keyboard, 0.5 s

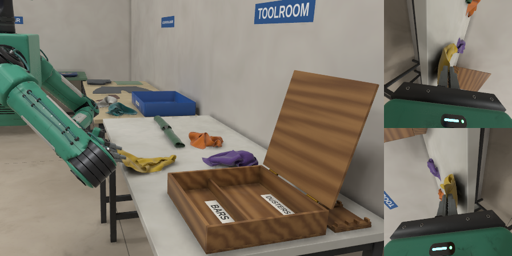R -251 466 1339, 83 33 44, -31 94 -10, 3. L -284 463 1439, 94 34 11, 33 -94 10, 4. Base. Camera 1378, 1 24 97, 100 -4 0

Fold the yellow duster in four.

R> d21 r66 w6 k5 j16 x2 L> d23 r65 w7 k5 j16 z2
